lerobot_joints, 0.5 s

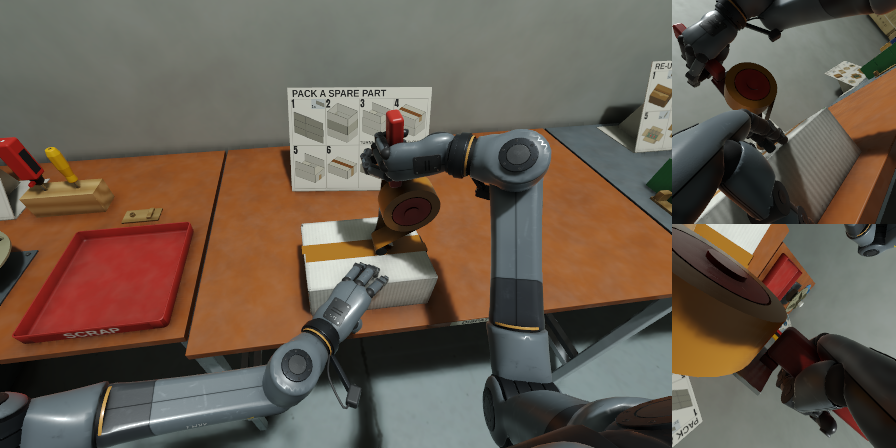R joints 13 13 24 114 -108 77 36, 577 -217 1155, 99 16 -5, -16 95 -25, 0, tips 30 72 98, 26 74 119, 6 31 74, -11 24 74. L joints 42 35 -91 106 -52 -41 106, 416 -160 901, 44 -49 -75, -51 55 -66, 89, tips 17 6 124, 28 -99 125, 6 -100 125, -17 -100 121. Torso joints 687. Base. Head -14 46. Camera 127 -20 1444, 68 -17 -72, -25 -97 0
{"right_j1.pos": 13.2, "right_j2.pos": 13.0, "right_j3.pos": 24.1, "right_j4.pos": 114.0, "right_j5.pos": -108.1, "right_j6.pos": 77.2, "right_j7.pos": 36.4, "right_grip.pos": 0, "right_thumb_x.pos": 30.2, "right_thumb_y.pos": 72.5, "right_thumb_z.pos": 98.0, "right_index_x.pos": 26.1, "right_index_y.pos": 73.6, "right_index_z.pos": 119.4, "right_middle_x.pos": 5.6, "right_middle_y.pos": 31.2, "right_middle_z.pos": 74.1, "right_ring_x.pos": -11.4, "right_ring_y.pos": 23.7, "right_ring_z.pos": 74.3, "left_j1.pos": 42.4, "left_j2.pos": 34.7, "left_j3.pos": -91.1, "left_j4.pos": 106.1, "left_j5.pos": -51.6, "left_j6.pos": -40.9, "left_j7.pos": 106.1, "left_grip.pos": 93, "left_thumb_x.pos": 16.7, "left_thumb_y.pos": 5.9, "left_thumb_z.pos": 123.6, "left_index_x.pos": 28.4, "left_index_y.pos": -99.1, "left_index_z.pos": 125.2, "left_middle_x.pos": 5.6, "left_middle_y.pos": -99.7, "left_middle_z.pos": 124.7, "left_ring_x.pos": -17.3, "left_ring_y.pos": -99.6, "left_ring_z.pos": 120.9, "t1.pos": 687.5, "forward.pos": 0.0, "left.pos": 0.0, "turn_left.pos": 0.0, "pan.pos": -14.3, "tilt.pos": 45.8}

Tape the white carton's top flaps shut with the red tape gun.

{"right_j1.pos": 14.3, "right_j2.pos": 14.0, "right_j3.pos": 12.2, "right_j4.pos": 116.2, "right_j5.pos": -115.2, "right_j6.pos": 68.6, "right_j7.pos": 44.4, "right_grip.pos": 0, "right_thumb_x.pos": 32.7, "right_thumb_y.pos": 91.4, "right_thumb_z.pos": 75.4, "right_index_x.pos": 25.1, "right_index_y.pos": 63.9, "right_index_z.pos": 117.3, "right_middle_x.pos": 5.6, "right_middle_y.pos": 32.3, "right_middle_z.pos": 71.0, "right_ring_x.pos": -11.4, "right_ring_y.pos": 22.4, "right_ring_z.pos": 72.1, "left_j1.pos": 42.9, "left_j2.pos": 34.4, "left_j3.pos": -92.0, "left_j4.pos": 105.5, "left_j5.pos": -48.4, "left_j6.pos": -40.6, "left_j7.pos": 104.6, "left_grip.pos": 77, "left_thumb_x.pos": 16.9, "left_thumb_y.pos": 5.8, "left_thumb_z.pos": 123.6, "left_index_x.pos": 27.4, "left_index_y.pos": -85.1, "left_index_z.pos": 126.2, "left_middle_x.pos": 5.6, "left_middle_y.pos": -82.0, "left_middle_z.pos": 125.2, "left_ring_x.pos": -17.2, "left_ring_y.pos": -98.6, "left_ring_z.pos": 120.7, "t1.pos": 686.9, "forward.pos": 0.0, "left.pos": 0.0, "turn_left.pos": 0.0, "pan.pos": -14.3, "tilt.pos": 45.8}
